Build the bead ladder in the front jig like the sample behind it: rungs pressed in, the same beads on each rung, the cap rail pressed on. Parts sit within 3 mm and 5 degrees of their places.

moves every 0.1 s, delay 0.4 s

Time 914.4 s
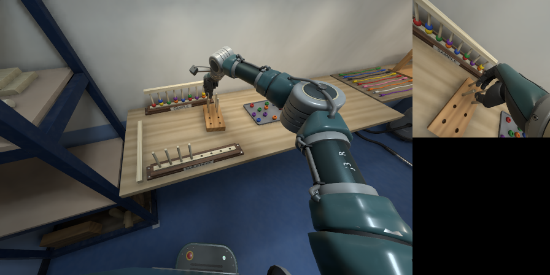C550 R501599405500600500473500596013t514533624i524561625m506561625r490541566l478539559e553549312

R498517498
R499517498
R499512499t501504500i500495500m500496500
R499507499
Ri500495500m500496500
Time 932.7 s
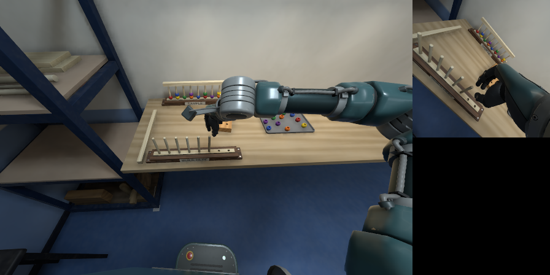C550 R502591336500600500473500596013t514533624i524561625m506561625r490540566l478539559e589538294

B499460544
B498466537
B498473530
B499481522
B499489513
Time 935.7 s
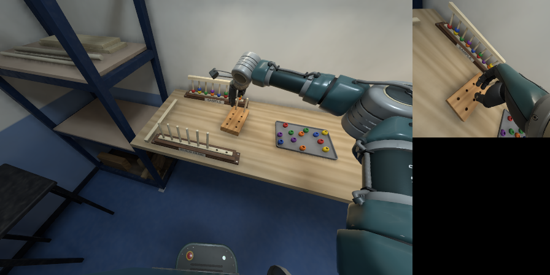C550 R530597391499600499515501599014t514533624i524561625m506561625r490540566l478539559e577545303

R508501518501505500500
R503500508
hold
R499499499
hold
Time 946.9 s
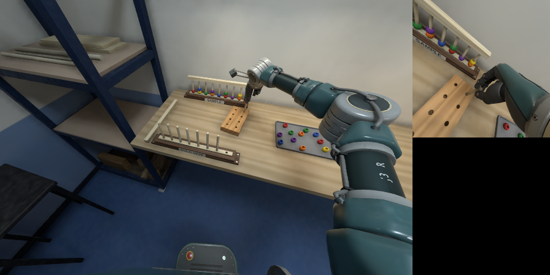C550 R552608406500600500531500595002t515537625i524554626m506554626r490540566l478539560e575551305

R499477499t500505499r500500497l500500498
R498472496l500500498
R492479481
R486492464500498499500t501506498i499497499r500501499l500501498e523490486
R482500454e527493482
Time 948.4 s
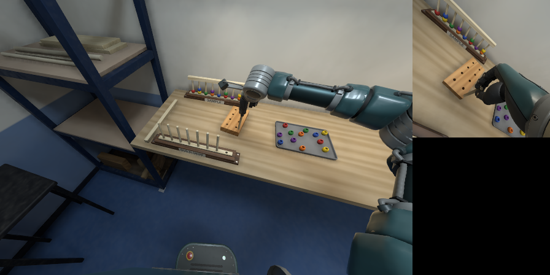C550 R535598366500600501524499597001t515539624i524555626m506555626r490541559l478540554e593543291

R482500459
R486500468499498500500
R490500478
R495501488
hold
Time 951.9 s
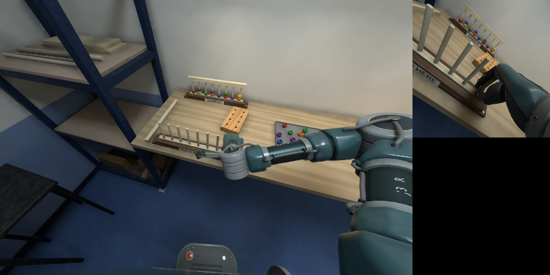C550 R518623337504596528517472594003t513536625i524554625m506555625r490541559l478540554e590558297

R501513498t501498500m500504500r500498503l501499504
R501502498t501500500m500503500r500498503l500499504
R501488498r500500502l500500503
R500471499i499500500r500500502
R499458499497500500500i499499500m500499500r500500502e506471494
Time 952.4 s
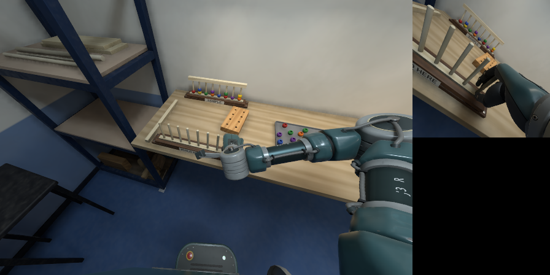C550 R518623337504596528517472594013t514533624i524562625m506560625r490541561l479540555e590558297

R499455499493500500500i500498500r500500502l500500501e505466493
R499458501489500501500e508468490
R501463504485500502500m500499500r500501501
R509471509485501503500t500493500i500506500m500506500
R523479516489501502500
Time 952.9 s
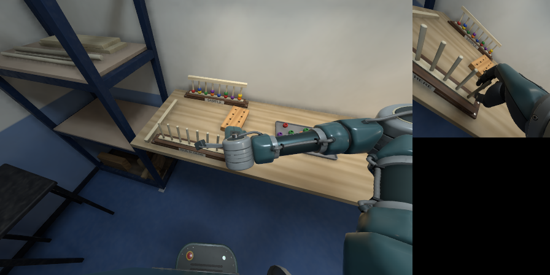C550 R518610336504597523517477596014t515533624i523562625m506562625r490539565l478539559e591551294

R535489522494501501500
R543495525498502501500i500502500
R545499526499502500500e520506477
R545500527500502499500e516504480
R545501528501502500500e513506483
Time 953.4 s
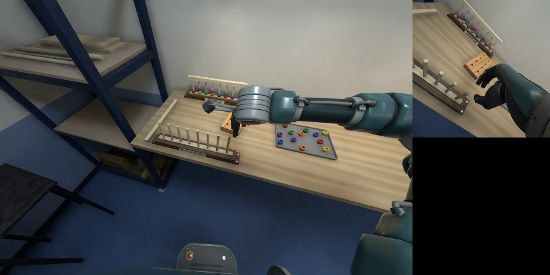C550 R527594342500600500518500598025t515526624i524567625m506567625r490540566l478539560e599540285

R545503527501502500500e511506485
R545506526500502500500e508507489
R545509526500503499500
R544513527
R542517526501502500500
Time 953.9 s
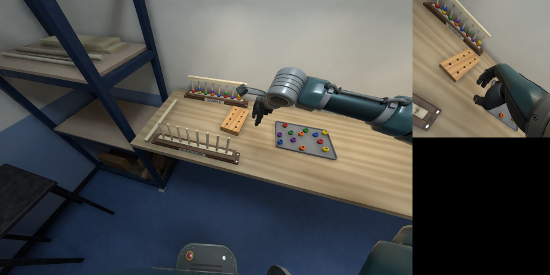C550 R549595355500600500522500598026t515526624i524568625m506568625r490540566l478539560e605543276

R541521525501502500500
R539525523501502500500
R538527523501502500500e496508508
R538528523500503500500
R537527522
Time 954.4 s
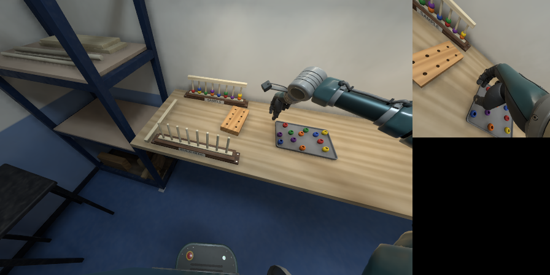C550 R573601369500600499525501597026t515526624i524568625m506568625r490540566l478539560e608547273

R534526521501502499500
R528521517
R519515512501501500500
R510508507
R504502502
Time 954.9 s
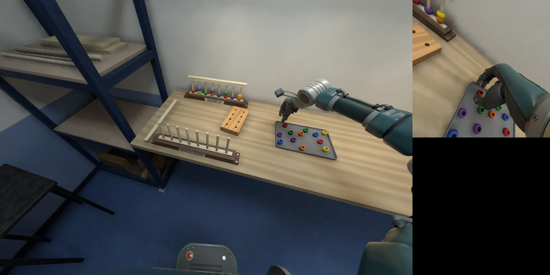C550 R594617381500600499529501596026t515526624i524568625m506568625r490540566l478539560e605552277

hold
hold
R498499499
hold
hold
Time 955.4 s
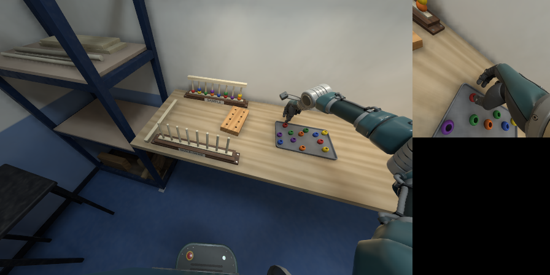C550 R603622386500600500530500595026t515526624i524568625m506568625r490540566l478539560e602557281

R498499499
hold
R498499499
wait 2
R500500494
R502501489
R503502487
R502501490500501500500
R500500494
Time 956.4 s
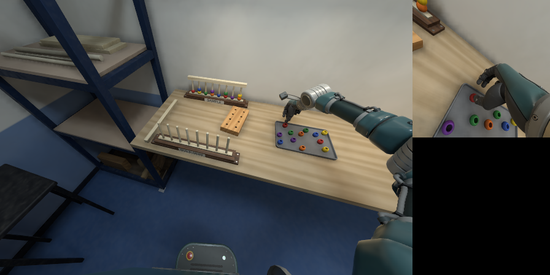C550 R602622386500600500530500595026t515526624i524568625m506568625r490540566l478539560e602557282

hold
R499499499
hold
hold
hold
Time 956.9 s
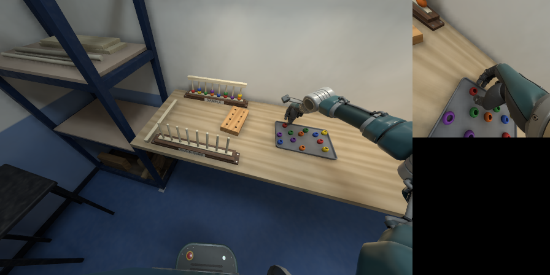C550 R604623382500600500531500595026t515526624i524568625m506568625r490540566l478539560e605557278

R499505499
R500511499
R500513499
R499510498
R497506494
R496502491
R497499492
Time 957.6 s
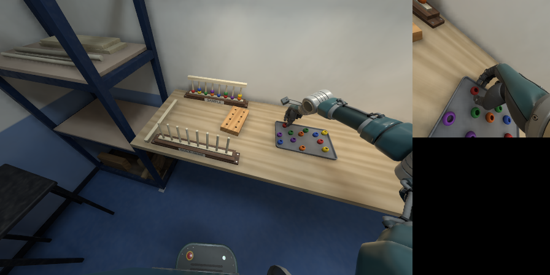C550 R604626382500600500531500595026t515526624i524568625m506568625r490540566l478539560e605558278

R498499496
R499501501e497499505
R500504504
R500504503
R499505500t500503500i500497500m500498500
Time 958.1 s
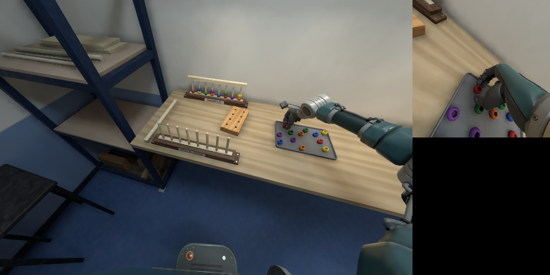C550 R603629379500600500531500595026t515526624i524568625m506568625r490540566l478539560e606559277

Rt500505500i500495500m500496500
R499501498i500495500m500496500
Rt500504500i500495500m500496500
Rt500504500i500495500m500496500
Rt500499500i500499500m500495500
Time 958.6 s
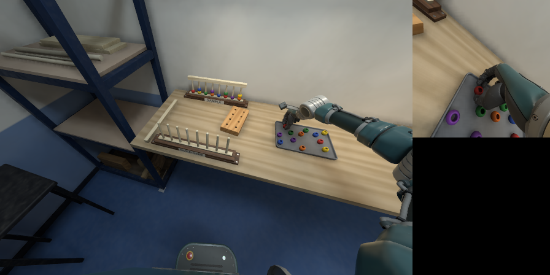C550 R603631381500600500531500595024t515527624i524566625m506567625r490540566l478539560e605559278

Rt501504499i499498499m500499499
Rt501511497i499496498m500497498r500500497l501500498
hold
Rr500500497l501501497
Ri499494498m500496498r500500497
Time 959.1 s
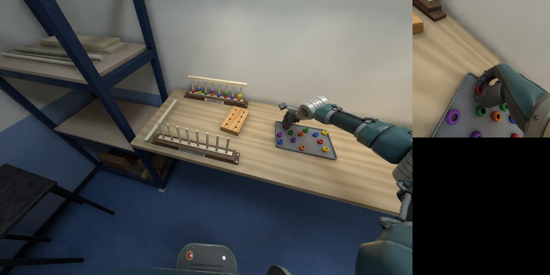C550 R604631381500600500531500595017t515529625i524561626m506561626r490540566l478539560e605559278

Rt501510497m500495498r500500497l500500498
Rr500500497l500500498
Rr500500497l500500498
Rt501511497l500501498
R499493498r500501497l500501498
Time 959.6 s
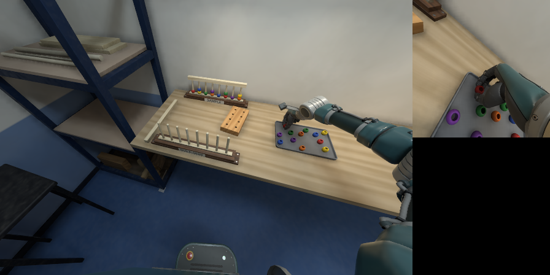C550 R604632380500600500531500595015t515532624i524561625m506562625r490540562l479540556e605559278

R499483498l500501498
R490476498l500501498
R474477496t502512496m499495498r499501499
R460478494m499494498
R453477492e497489504
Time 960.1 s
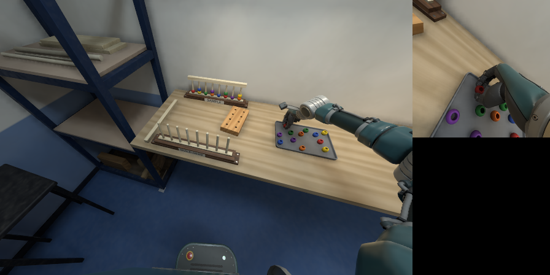C550 R604630380500600500531500595015t515532624i524561625m507562625r490541558l478541553e605559278

R450476492t501513496i499493498r500502499e495487507
R449476492e493488509
R449476492e492490510
R450476492e490489512
R450475492
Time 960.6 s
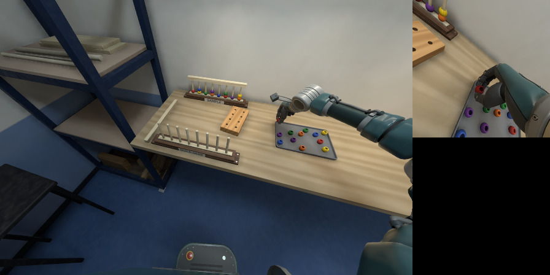C550 R587618378500600500531500595014t515532624i524561625m506562625r490542556l478542551e605554277

R449476491
R449476492
R449477492
R448479492e477485520
R447482491500500499500
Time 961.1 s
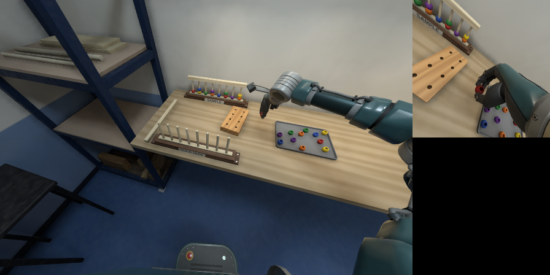C550 R558604375500600500531500595014t515532624i524561625m506562625r490543556l478542551e600547284

R447486491
R445491491
R445495492e466493522
R444498492
R445500492
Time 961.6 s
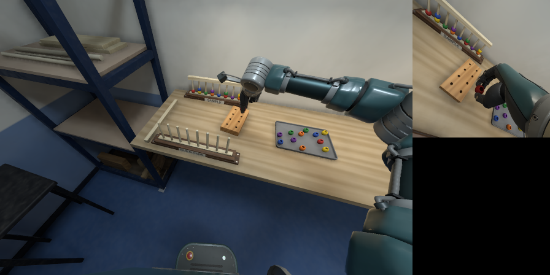C550 R534595372500600500531500595014t515532624i524561625m506562625r490543556l478542551e590541293

R444501491
R445502491e457498517
R444502491501499500500e457497514
R444501491e455499512
R445501491e451503511
